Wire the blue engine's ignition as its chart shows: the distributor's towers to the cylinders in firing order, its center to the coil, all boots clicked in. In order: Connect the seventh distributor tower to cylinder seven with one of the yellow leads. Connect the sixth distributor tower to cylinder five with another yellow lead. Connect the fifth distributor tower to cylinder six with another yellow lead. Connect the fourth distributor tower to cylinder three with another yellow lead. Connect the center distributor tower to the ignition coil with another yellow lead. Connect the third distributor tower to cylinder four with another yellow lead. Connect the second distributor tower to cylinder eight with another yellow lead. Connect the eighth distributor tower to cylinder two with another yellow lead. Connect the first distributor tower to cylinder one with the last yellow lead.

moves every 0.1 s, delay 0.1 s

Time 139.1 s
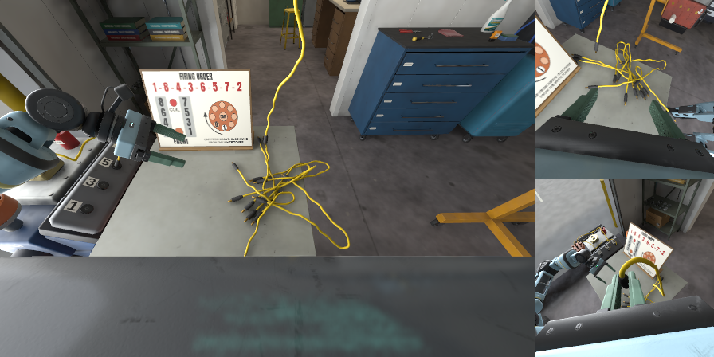C551 R506479344433564539550500587014e591494288 L449583338574564520526500403090e366562263 E500552

hold
hold
hold
hold
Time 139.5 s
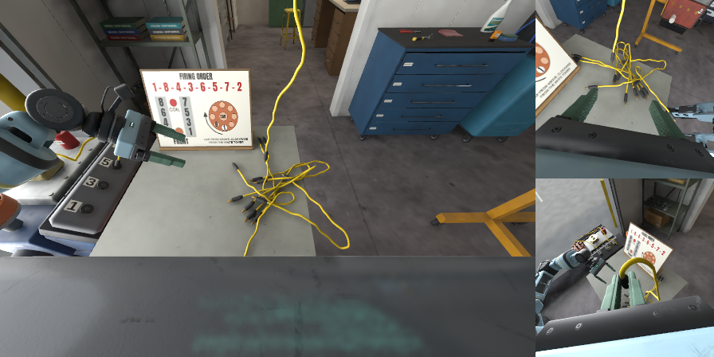C551 R506479344433564539550500587014e591494288 L449583338574564520526500403090e366562263 E500552

hold
hold
hold
hold
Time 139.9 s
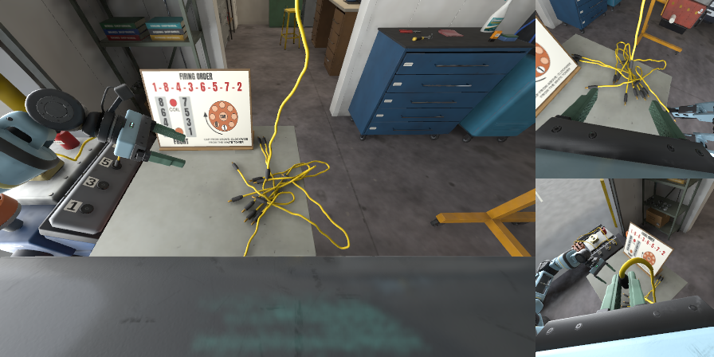C551 R506479344433564539550500587014e591494288 L449583338574564520526500403090e366562263 E500552

hold
hold
hold
hold
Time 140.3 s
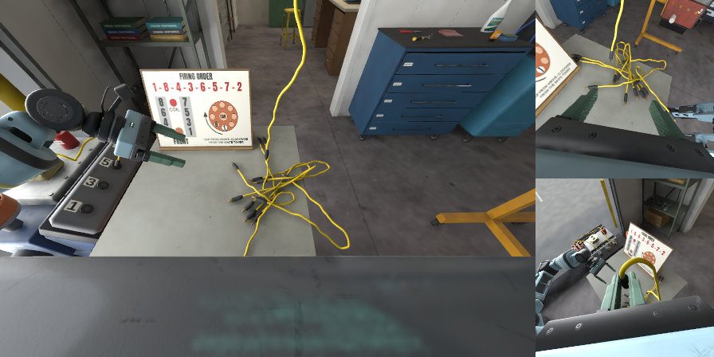C551 R506479344433564539550500587014e591494288 L449583338574564520526500403090e366562263 E500552

hold
hold
hold
hold
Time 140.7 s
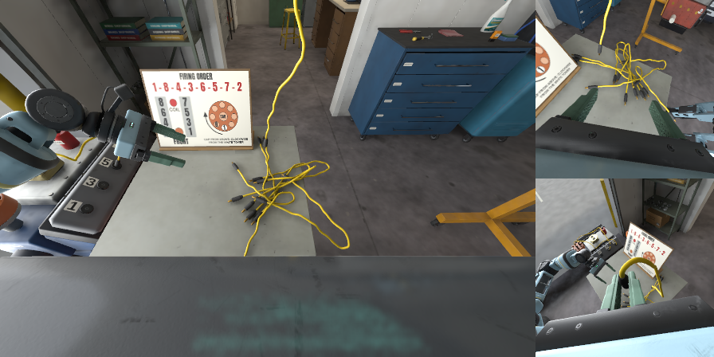C551 R506479344433564539550500587014e591494288 L449583338574564520526500403090e366562263 E500552

hold
hold
hold
hold
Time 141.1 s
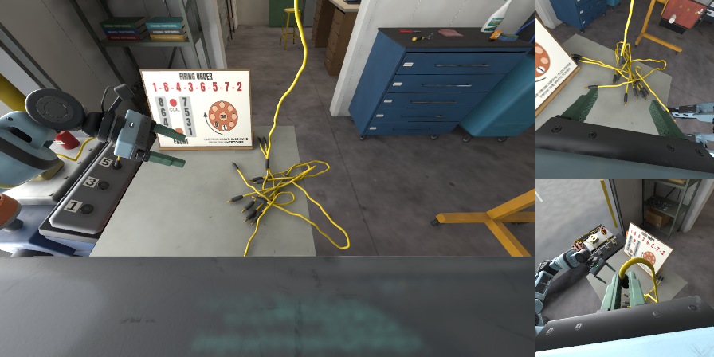C551 R506479344433564539550500587014e591494288 L449583338574564520526500403090e366562263 E500552

hold
hold
hold
hold
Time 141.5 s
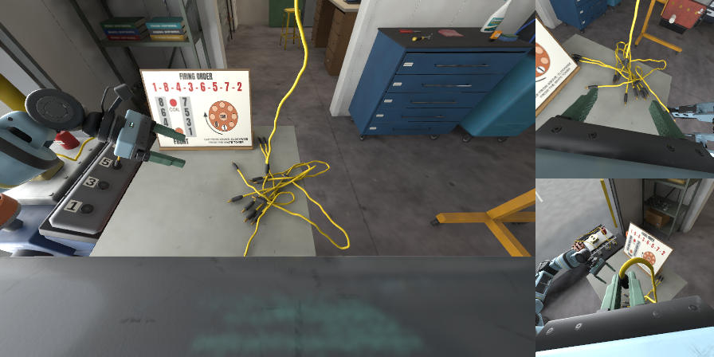C551 R506479344433564539550500587014e591494288 L449583338574564520526500403090e366562263 E500552

hold
hold
hold
hold
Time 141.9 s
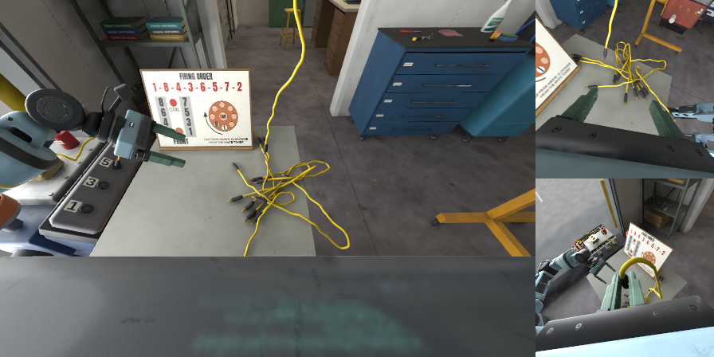C551 R506479344433564539550500587014e591494288 L449583338574564520526500403090e366562263 E500552

hold
hold
hold
hold
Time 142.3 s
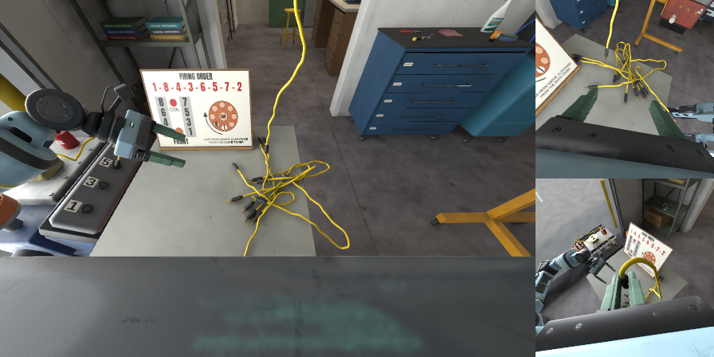C551 R506479344433564539550500587014e591494288 L449583338574564520526500403090e366562263 E500552

hold
hold
hold
hold
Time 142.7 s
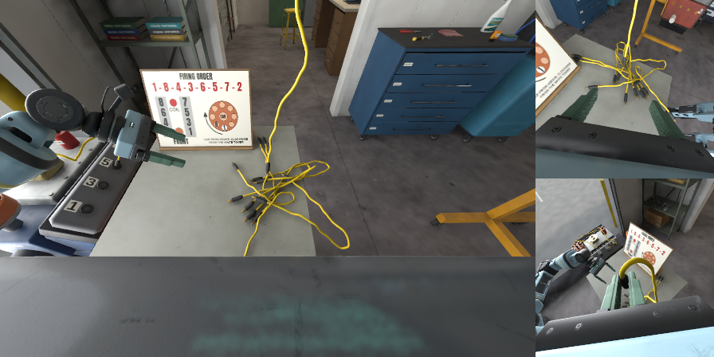C551 R506479344433564539550500587014e591494288 L449583338574564520526500403090e366562263 E500552

hold
hold
hold
hold
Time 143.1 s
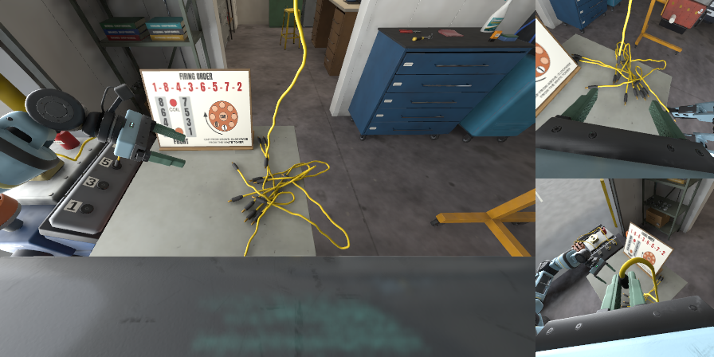C551 R506479344433564539550500587014e591494288 L449583338574564520526500403090e366562263 E500552

hold
hold
hold
hold
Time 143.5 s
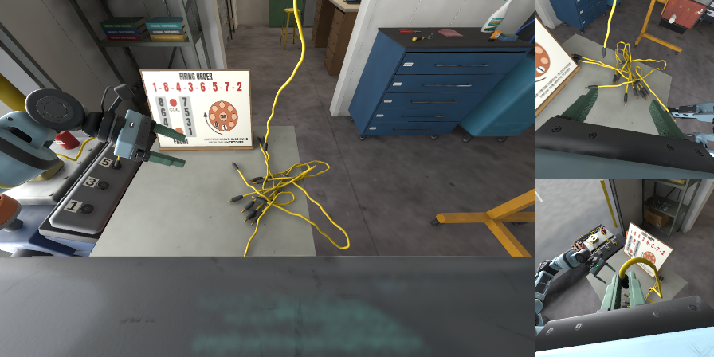C551 R506479344433564539550500587014e591494288 L449583338574564520526500403090e366562263 E500552

hold
hold
hold
hold
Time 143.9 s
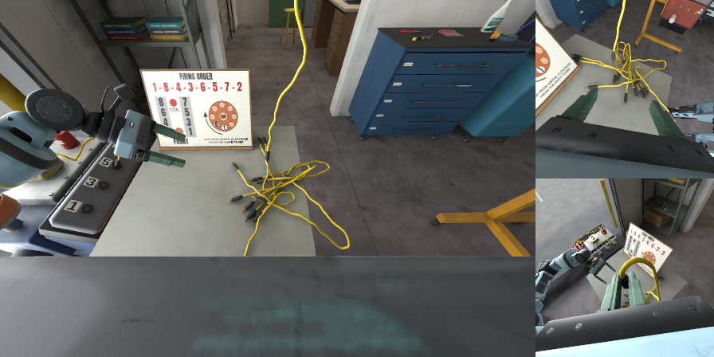C551 R506479344433564539550500587014e591494288 L449583338574564520526500403090e366562263 E500552

hold
hold
hold
hold
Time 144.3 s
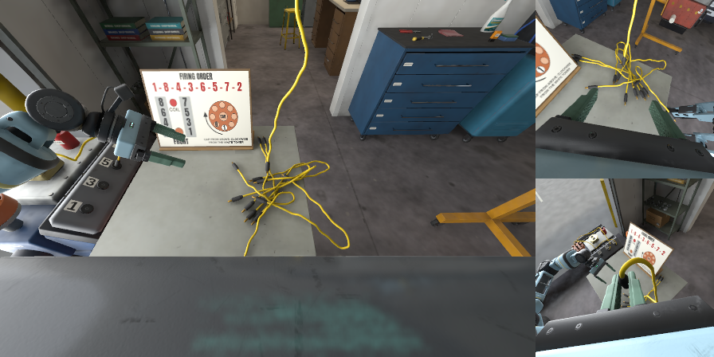C551 R506479344433564539550500587014e591494288 L449583338574564520526500403090e366562263 E500552

hold
hold
hold
hold
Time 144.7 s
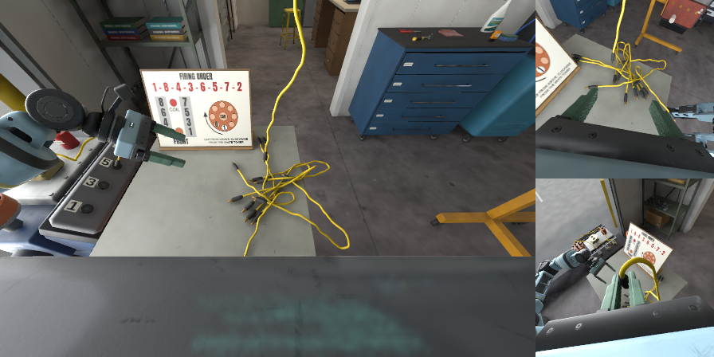C551 R506479344433564539550500587014e591494288 L449583338574564520526500403090e366562263 E500552

hold
hold
hold
hold
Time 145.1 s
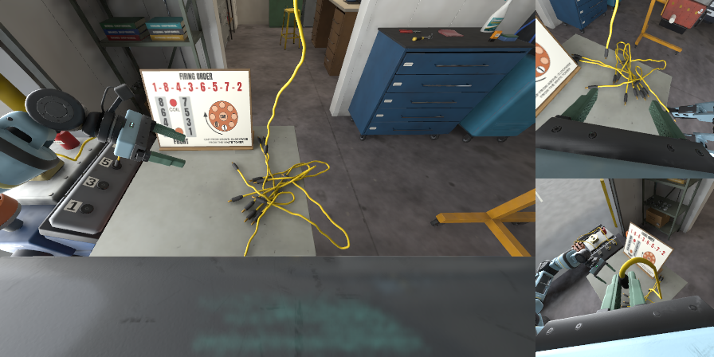C551 R506479344433564539550500587014e591494288 L449583338574564520526500403090e366562263 E500552

hold
hold
hold
hold
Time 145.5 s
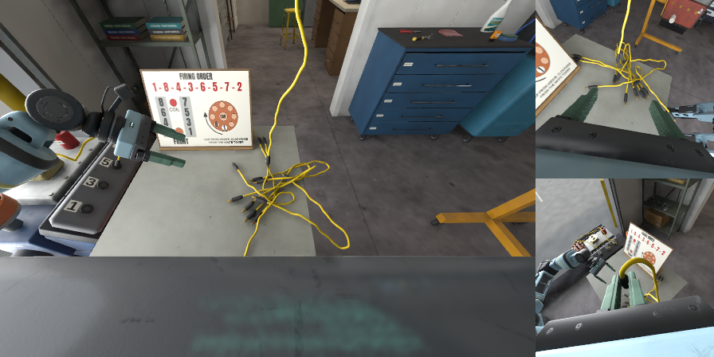C551 R506479344433564539550500587014e591494288 L449583338574564520526500403090e366562263 E500552

hold
hold
hold
hold
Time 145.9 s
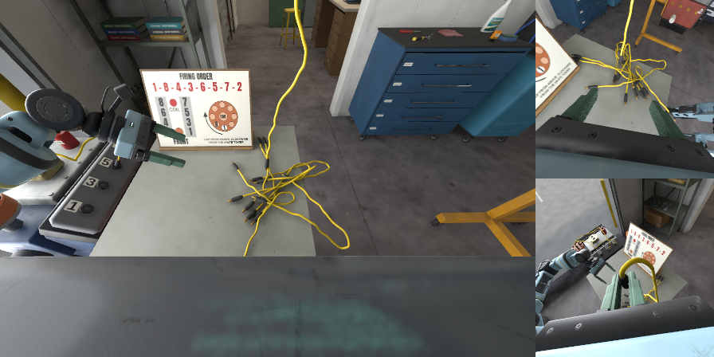C551 R506479344433564539550500587014e591494288 L449583338574564520526500403090e366562263 E500552

hold
hold
hold
hold
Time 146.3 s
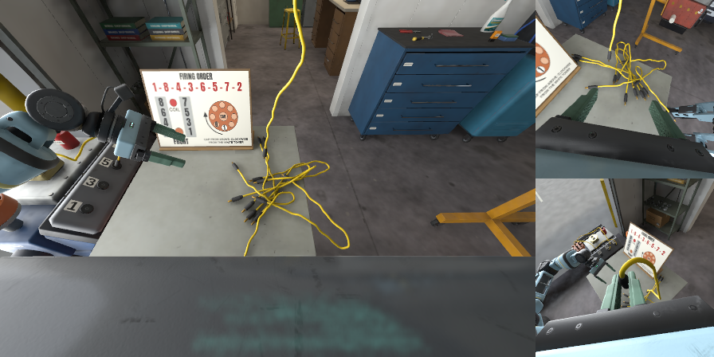C551 R506479344433564539550500587014e591494288 L449583338574564520526500403090e366562263 E500552

hold
hold
hold
hold
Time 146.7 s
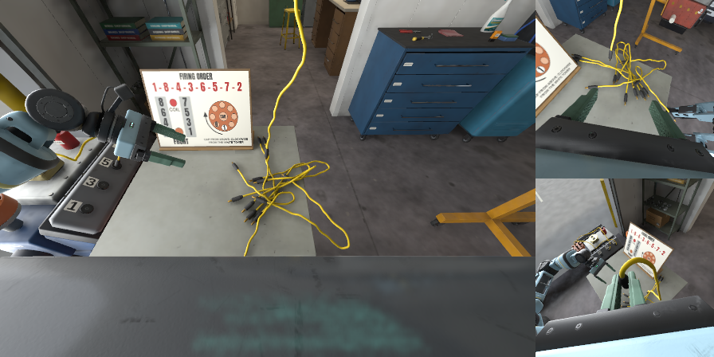C551 R506479344433564539550500587014e591494288 L449583338574564520526500403090e366562263 E500552

hold
hold
hold
hold
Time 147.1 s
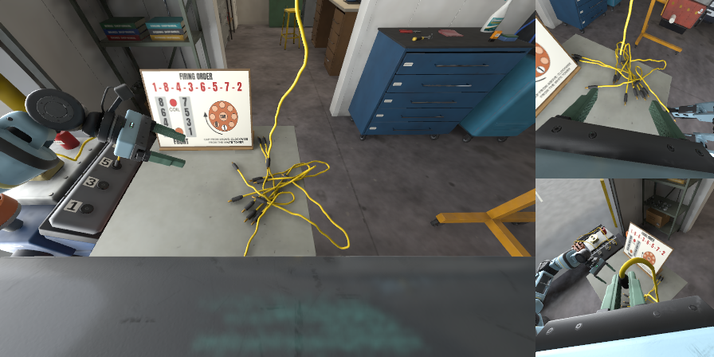C551 R506479344433564539550500587014e591494288 L449583338574564520526500403090e366562263 E500552

hold
hold
hold
hold
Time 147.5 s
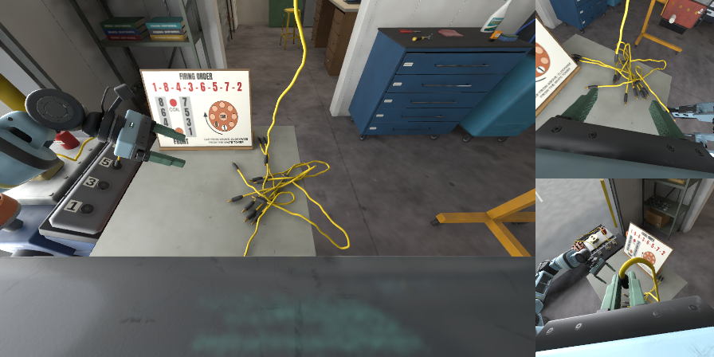C551 R506479344433564539550500587014e591494288 L449583338574564520526500403090e366562263 E500552

hold
hold
hold
hold
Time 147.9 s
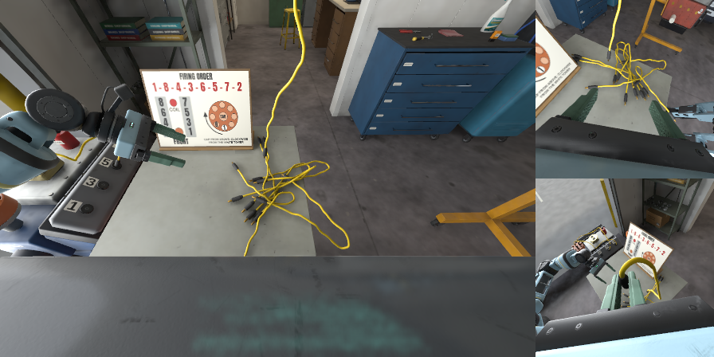C551 R506479344433564539550500587014e591494288 L449583338574564520526500403090e366562263 E500552

hold
hold
hold
hold
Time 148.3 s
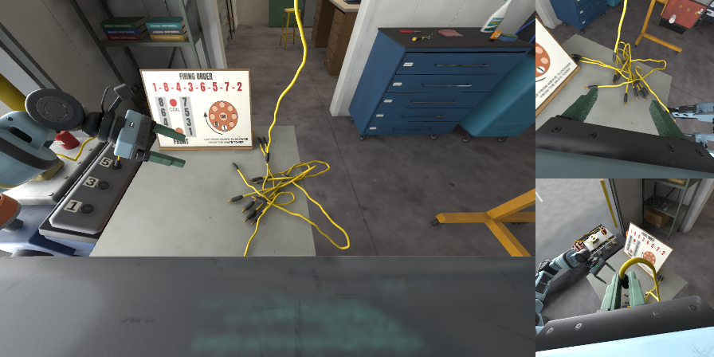C551 R506479344433564539550500587014e591494288 L449583338574564520526500403090e366562263 E500552

hold
hold
hold
hold
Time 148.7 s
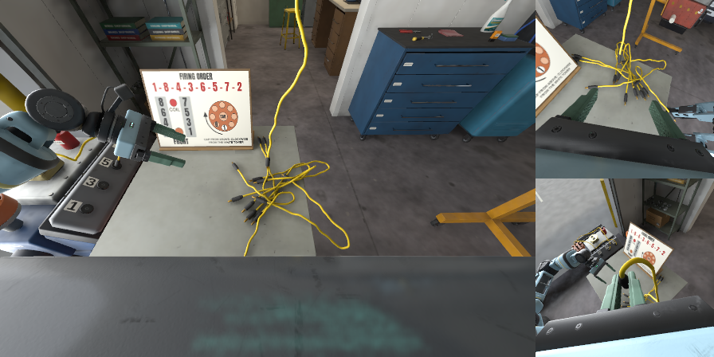C551 R506479344433564539550500587014e591494288 L449583338574564520526500403090e366562263 E500552

hold
hold
hold
hold
